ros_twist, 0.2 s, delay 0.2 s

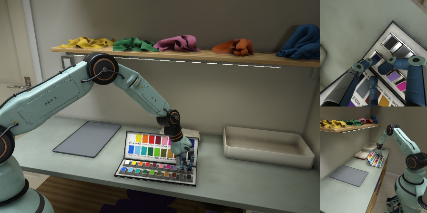R 401 -539 855, 7 -39 -92, -18 90 -40, 10, tips 0 1 147, 16 9 108, -17 9 109. Base. Camera -494 -592 1476, 91 19 -36, 22 -98 2

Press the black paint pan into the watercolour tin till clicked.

twist: {linear: {x: -0.129, y: -0.010, z: -0.019}, angular: {x: -0.01, y: -0.01, z: -0.33}}
gripper: {position: 0.010}
thumb: {thumb_x: 0.000, thumb_y: 0.000, thumb_z: -0.006}
index: {index_x: 0.000, index_y: 0.000, index_z: 0.000}
middle: {middle_x: 0.000, middle_y: 0.000, middle_z: 0.000}
cmd_vel: {linear: {x: 0.000, y: 0.000}, angular: {z: 0.00}}
